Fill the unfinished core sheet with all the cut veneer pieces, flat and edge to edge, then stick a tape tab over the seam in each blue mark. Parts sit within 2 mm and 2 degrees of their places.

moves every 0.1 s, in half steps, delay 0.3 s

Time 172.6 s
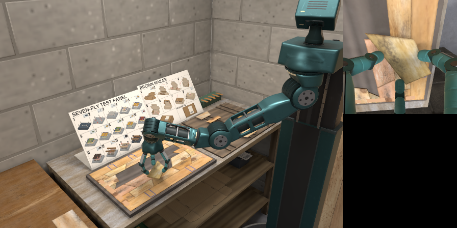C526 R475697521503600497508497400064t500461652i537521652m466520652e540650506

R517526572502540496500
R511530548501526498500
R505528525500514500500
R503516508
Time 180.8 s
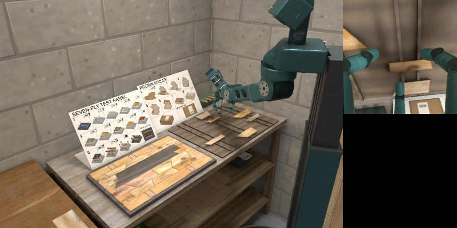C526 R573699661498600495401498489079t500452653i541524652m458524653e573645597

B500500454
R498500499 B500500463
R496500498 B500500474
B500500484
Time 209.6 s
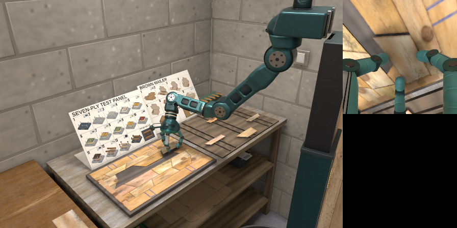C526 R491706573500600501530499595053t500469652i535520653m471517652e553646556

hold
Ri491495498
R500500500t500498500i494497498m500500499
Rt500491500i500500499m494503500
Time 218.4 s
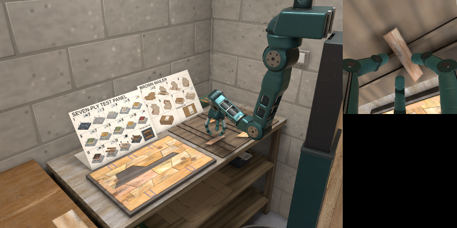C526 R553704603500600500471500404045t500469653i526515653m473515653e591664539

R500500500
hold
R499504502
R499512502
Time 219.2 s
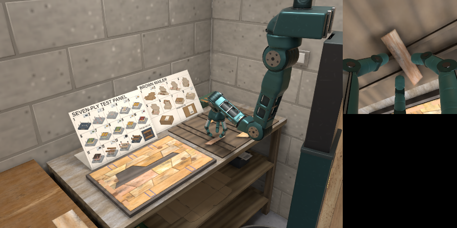C526 R553706603500600500471500404045t500469653i526515653m473515653e591664539

R500510500
R500504500
hold
Rt500503500i497498500m503498500
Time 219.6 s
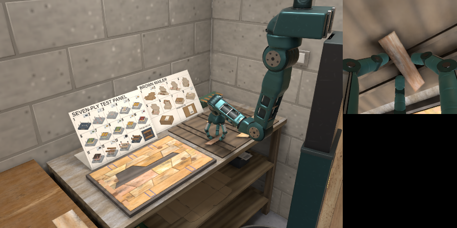C526 R553710603500600500471500404045t500469653i526515653m473515653e591664538

Rt500509500i492496500m508496500
Rt500512500i489494500m511494500
hold
Rt500501499i498499499m502499499
Rm501500498
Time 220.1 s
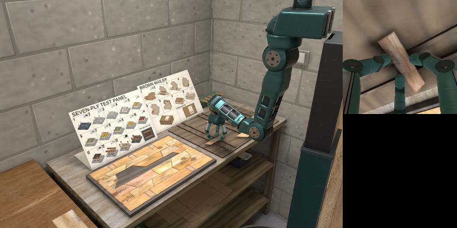C526 R553710603500600500471500404035t500475653i522513653m478513653e591664538

hold
hold
hold
R500496500
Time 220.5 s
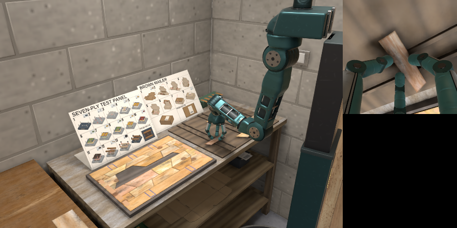C526 R553710603500600500471500404031t500477652i522513653m480512653e591664538

R500488500
R499476502
R500468500
R500462500
R500464500
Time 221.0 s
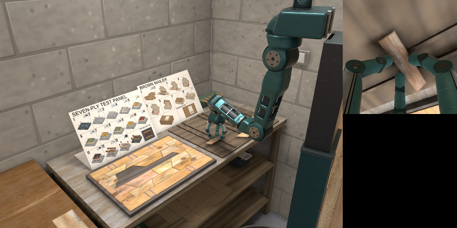C526 R553708603500600500471500404031t500477652i522513653m479512652e591664538

R500472500
R500482500
R500490500
hold
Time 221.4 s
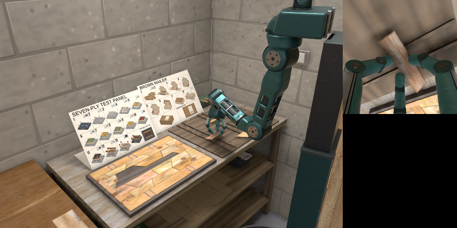C526 R553700603500600500471500404031t500477652i522513653m479512652e590664540

hold
hold
R487494507504502505500
R470490510509506509500
R444484507511518514500
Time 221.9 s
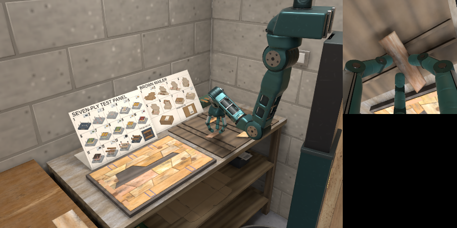C526 R553699603500600500471500404031t500477652i522513653m479512652e590664540

R422482503511528519500
R406478499509536522500
R403476497508542524500
R400478498503546529500
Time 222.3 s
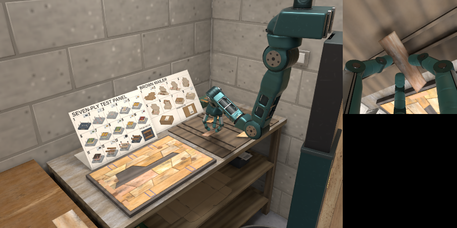C526 R547697605494600505465503406031t500477652i522513653m479512652e587663541

R403484497500548531500
R405486496497550532500
R410486496494550533500
R412486496491548536500
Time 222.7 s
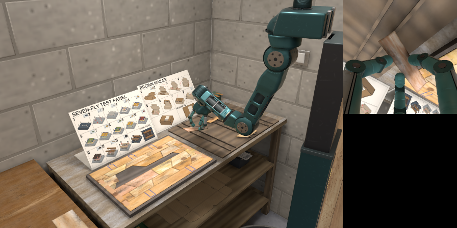C526 R523692605477596516435497424031t500477652i522513653m479512652e573659547

R413486494488548537500
R416486493485550537500
R418488494483550538500
R422490489479548536500
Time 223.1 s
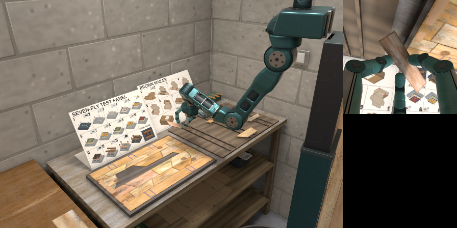C526 R505689604463590522417478449031t500477652i522513653m480512652e565655550

R427492485475548535500
R436494481470550532500
R444496473467552530500
R457498466463552524500
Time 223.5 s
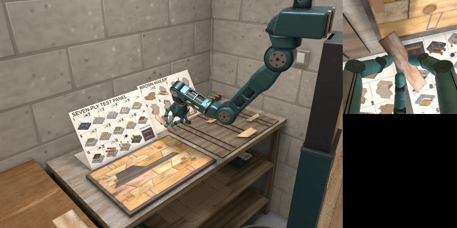C526 R485686601448580529415448491031t500477652i522513653m480512652e555648553

R468500461458550517500
R478502455456550511500
R484506452456552507500
R495510448457552500500
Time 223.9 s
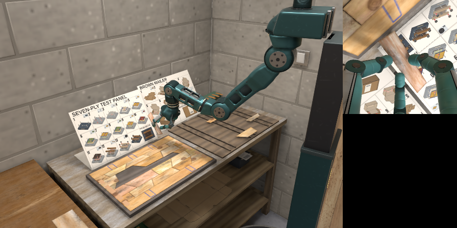C526 R473686595444577530432436536031t500477652i522513653m480512652e550644555

R504512444457552496500
R510512440457552492500
R512514441460554491500
R512516441463556488500
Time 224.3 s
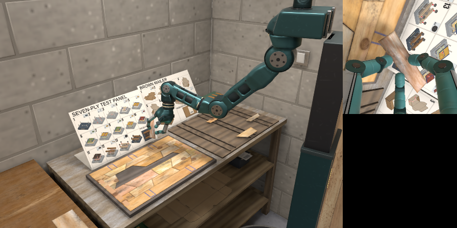C526 R471687586451583526453450573031t500477652i522513653m480512652e549643554

R515516440465556484500
R519520438467554481500
R522530439471552478500
R528544445477546475500
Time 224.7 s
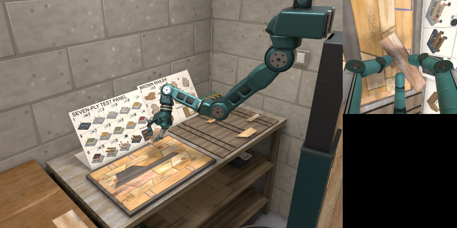C526 R474691571468594515491481598031t500477652i522513653m480512652e550645551

R533552454481536475500
R530546468489522478500
R523532482494510486500
R513516493
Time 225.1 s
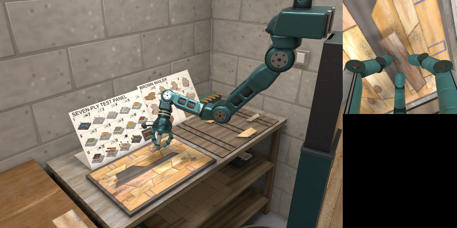C526 R480699558489599504525499597031t500477652i522513653m480512652e552648548

R504504500498500499500
hold
hold
R500506500
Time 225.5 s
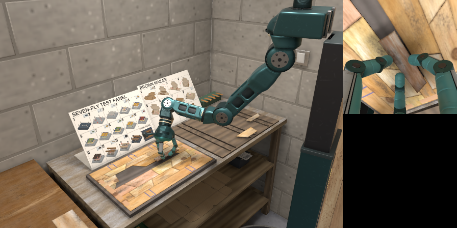C526 R484704554499600500533500595031t500477652i522513653m480512652e552648547

R501512498
R501516498
R503518499
R500514500
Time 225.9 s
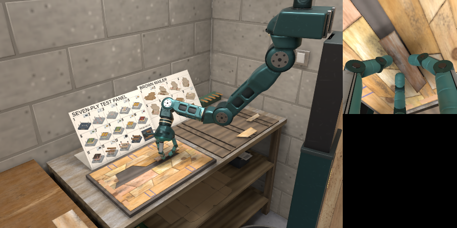C526 R484705554498600500532501595031t500477652i522513653m480512652e552648547

R500510500
hold
R500502500i498499499
Rt500498500i499500499m499500500
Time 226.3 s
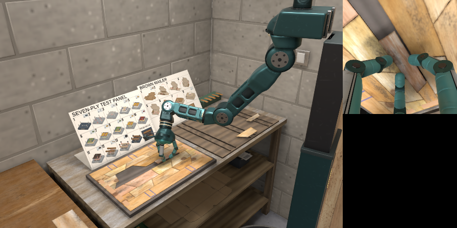C526 R484709554498600500532501595031t500477652i522513653m480512652e552648547

Rt500495500i502501499m496502500
Rt500494500i504502500m495503500
Rt500495500m495503500
hold
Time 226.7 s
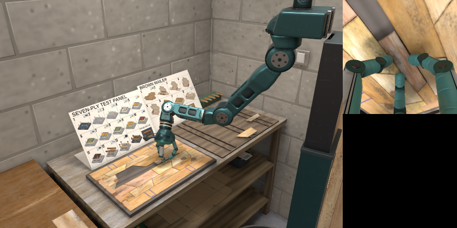C526 R484709554498600500532500595032t500476652i522513653m479512652e552648547

R500498500
R500492500
R500484500
R502474501
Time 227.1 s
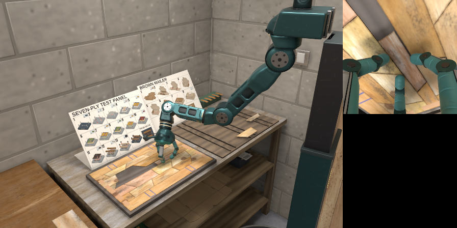C526 R484709554498600500532500595043t500470652i525515653m474515652e552648547

R502466501
R500464500501500498500
R498468499
R498478499
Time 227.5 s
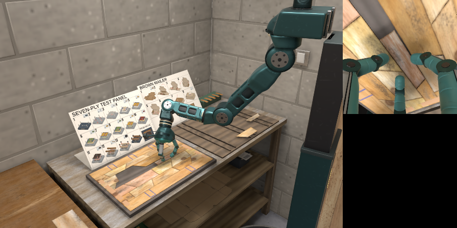C526 R484705554498600500532500595043t500470652i525515653m474515652e553648547

R500488500
R500492500
hold
hold
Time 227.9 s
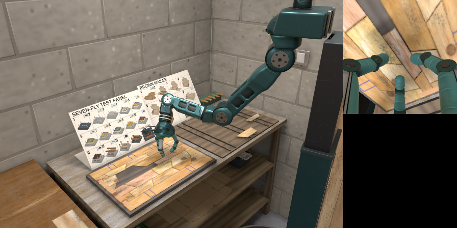C526 R484699554499600501532500595043t500470652i525515653m474515652e552648547

hold
R492498512502496505500t500494500i505503500m495503500
R481492528505490512500t500489500i510506500m491505500
R478488556509480514500t500487500i512507500m488507500
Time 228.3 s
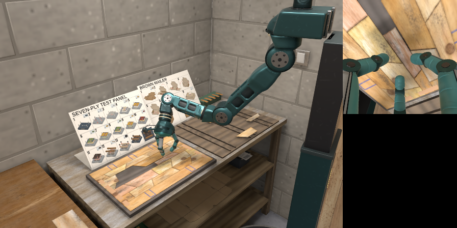C526 R484698554499600500532500595043t500470652i525515653m474515652e552648547

R481486580512470515500t500491500
R487482599515464514500m495503500
R494480609518462514500
R502482614520462513500
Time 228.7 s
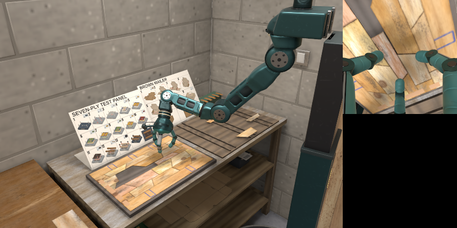C526 R480696563491599505522498598066t500458652i535520653m464521653e550646550

R510486613522462509500
R517488612523464507500
R524488611526466507500
R534490609528468503500
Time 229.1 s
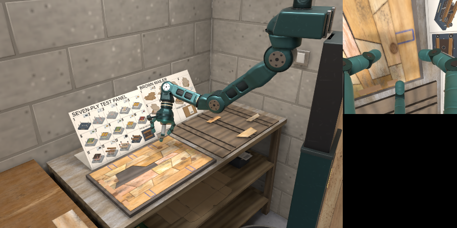C526 R479693587478597513495485599072t500456652i538522653m461522652e547639560

R540490606527468500500
R546490602528468498500
R554492602529470497500
R563492597529472492500
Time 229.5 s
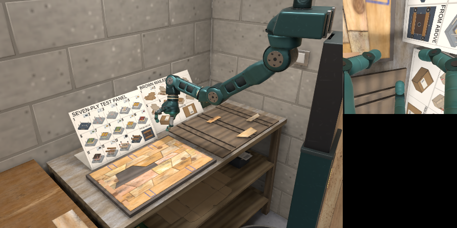C526 R486690614469592525468465588072t500456652i538522653m461522652e549633572

R572494588526472489500
R583496574522472484500
R595498564519472481500
R602500555518472478500
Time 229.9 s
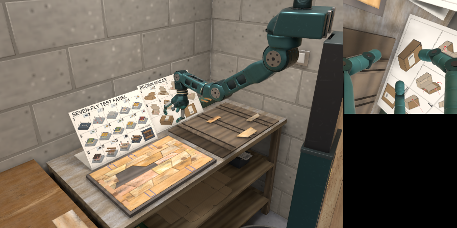C526 R497688633466587535451452572072t500456652i538522653m461522652e553632577

R604500547518472478500
R607500541515472479500
R611500534514472478500
R612502519511472474500
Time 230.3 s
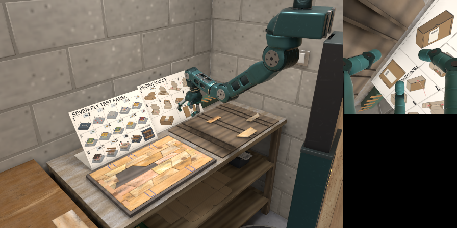C526 R521688648471586541428452550072t500456652i538522653m461522652e563637580

R614504505507472472500
R613506490500472473500
R610508478496472473500
R607510467493472474500
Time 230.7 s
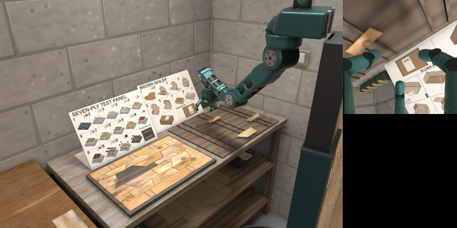C526 R546688653477588542412463529072t500456652i538522653m461522652e574645577

R605512457490472475500
R602512449486470475500
R597514442483470476500
R592518435481468479500
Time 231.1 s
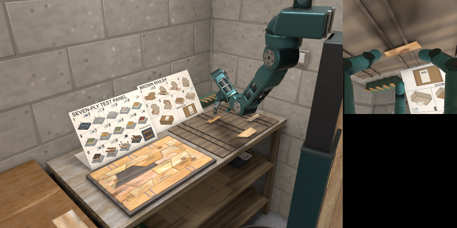C526 R567690648485593535403479512072t500456652i538522653m461522652e581651572

R584520428480470483500
R571522424476474485500
R555522427474476489500
R536516442478484491500
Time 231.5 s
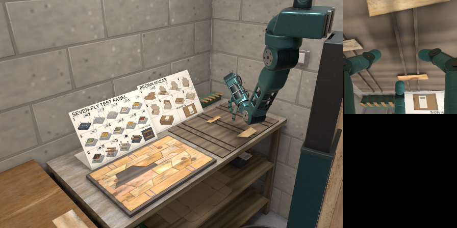C526 R588693634494598520401495491072t500456652i538522653m461522652e590657563

R517510462483494494500
R507504481490498497500
hold
hold
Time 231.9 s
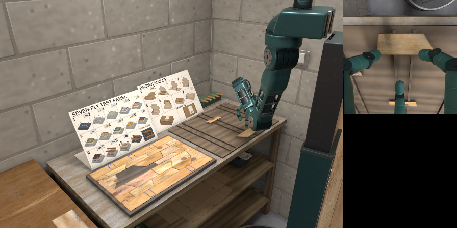C526 R599697619500600502403500477072t500456652i538522653m461522652e595661553

hold
R503510495
R507520490
R511530488
R510534489
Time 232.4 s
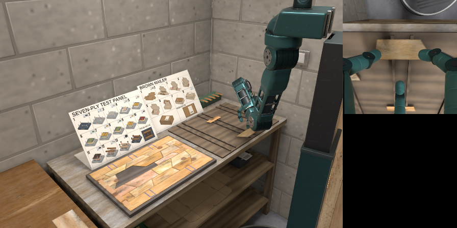C526 R600698618500600500403500476072t500456652i538522653m461522652e595662552

R507538490498500499500
R505536494
R502530496
R500522500
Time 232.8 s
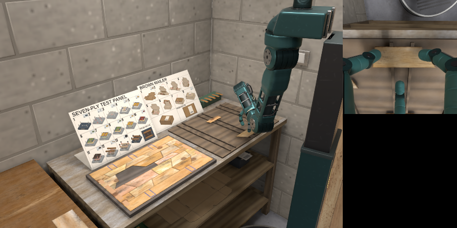C526 R602703616500600500403500476072t500456652i538522653m461522652e596662549

R500510500
hold
hold
Rt500503500i497498500m502499500
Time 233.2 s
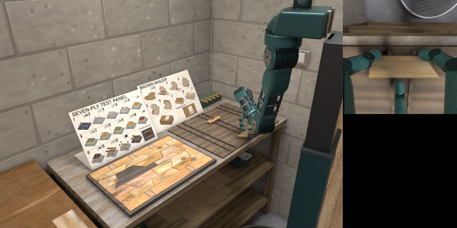C526 R602710615500600499403500476072t500456652i538522653m461522652e597663547

Rt500508500i492496500m507496500
Rt500512500i489494500m510494500
Rt500512500i490494500m511494500
Rt500501500i498499499m502499499
Rt500501499i495497498m506497498
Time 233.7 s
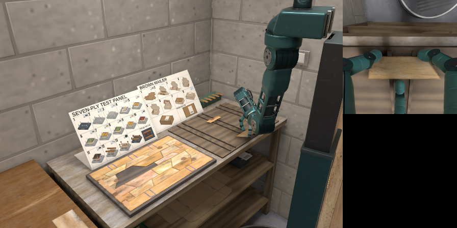C526 R602710615500600500403500476067t500459652i536521653m463521653e597663547

hold
hold
hold
R500496500
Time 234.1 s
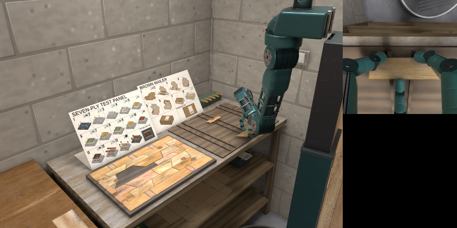C526 R602710615500600500403500476056t500465652i531518653m466519653e597663547

R500488500
R499476502
R499468502i496498498
R500464500
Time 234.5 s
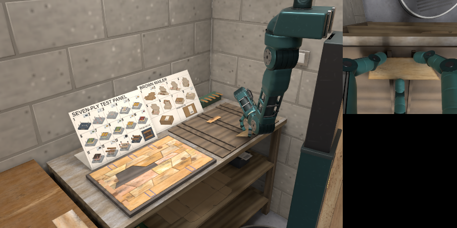C526 R602710615500600500403500476056t500466652i530518653m466520653e597663547

R500464500
R500472500
R500480500
R500490500
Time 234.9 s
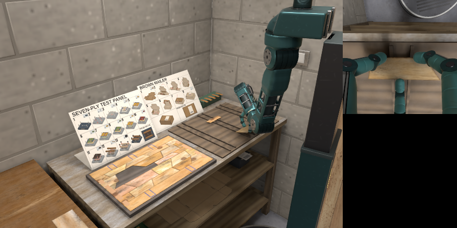C526 R602703615500600500403500476056t500466652i530517652m466520653e596663549

hold
hold
R500500500
R499498502502502501500
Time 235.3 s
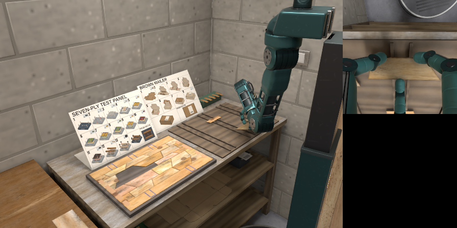C526 R602699615500600500403500476056t500466652i530517652m466520653e596662550

R495494513508500502500
R489488526514500503500
R473476540524506506500
R452466550535510511500
R427468546537516516500
R409474537534522522500
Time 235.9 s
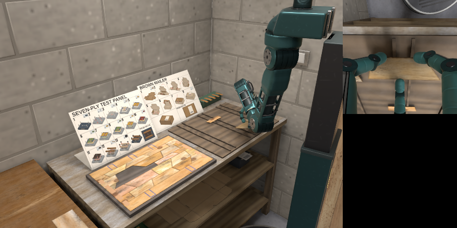C526 R601698618499600505403500477056t500466652i530517652m466520653e596662550

R398478528531524527500
R393482519527522532500
R393484512518522534500
R391486507515522537500
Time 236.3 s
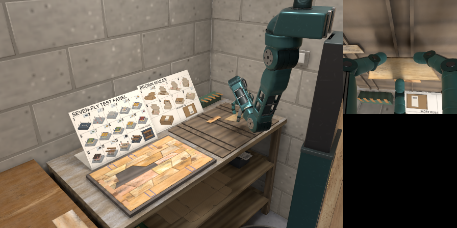C526 R584691629489594533401492490056t500466652i530517652m466520653e592662551

R390488500511522539500
R391488494506522541500
R394490488501522541500
R394492484499522542500
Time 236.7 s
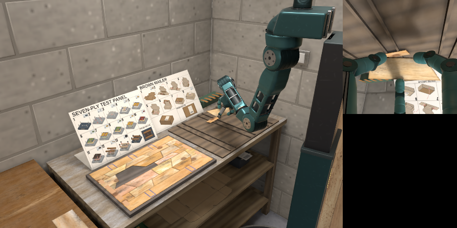C526 R563687632475584548404471502055t500466652i530517652m466520653e588661552

R394492479493520544500
R395492473492520543500
R400496462483520541500
R405498449475522536500
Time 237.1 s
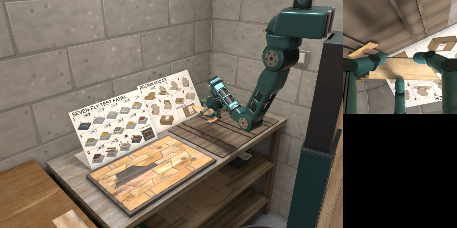C526 R539685630461573556419444517055t500466652i530517652m466520653e583660552

R408498442469522534500
R414500440467522533500
R419502434465524529500
R427502427461524523500
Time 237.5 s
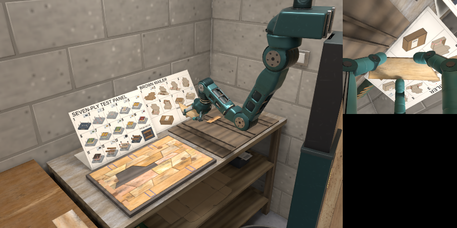C526 R514684620449567554445426539055t500466652i530517652m466520653e576658552

R436504420457526518500
R441506418454528515500
R446506416454530510500
R450504414454532506500
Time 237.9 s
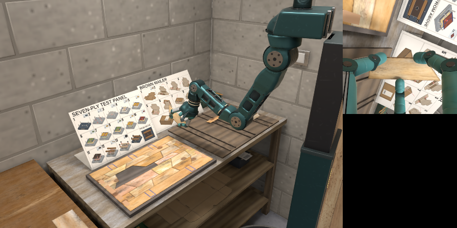C526 R497684604445570546470432567055t500466652i530517652m466520653e570656551

R453498413453536503500
R453490415453538500500
R452486419456540498500
R452486419460542495500
